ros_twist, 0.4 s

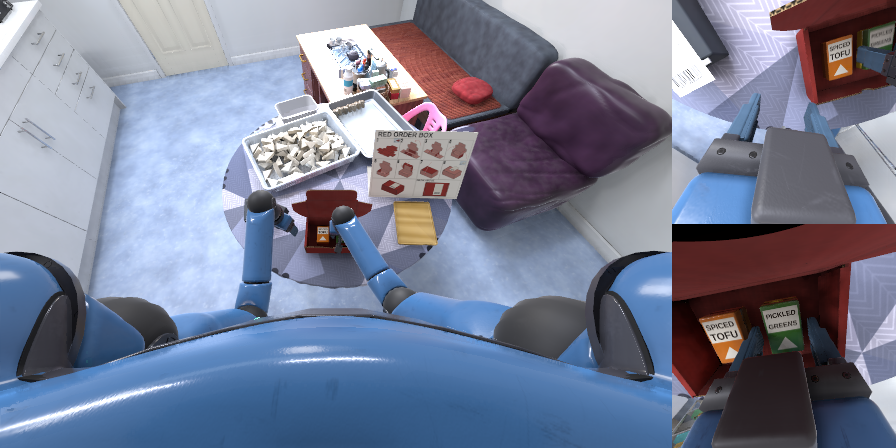R 497 -26 46, 18 -1 -98, 0 -100 1, 64. L 475 185 147, 14 -11 -98, -44 -90 4, 64. Base. Head 0 62. Camera 95 0 897, 47 0 -88, 0 -100 0

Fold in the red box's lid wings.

right_twist: {linear: {x: -0.009, y: -0.046, z: 0.162}, angular: {x: 0.03, y: 0.02, z: 0.30}}
right_gripper: {position: 0.064}
left_twist: {linear: {x: 0.055, y: 0.017, z: 0.018}, angular: {x: -0.15, y: -0.13, z: -0.65}}
left_gripper: {position: 0.064}
cmd_vel: {linear: {x: 0.000, y: 0.000}, angular: {z: 0.000}}
head: {pan: 0.00, tilt: 0.00}
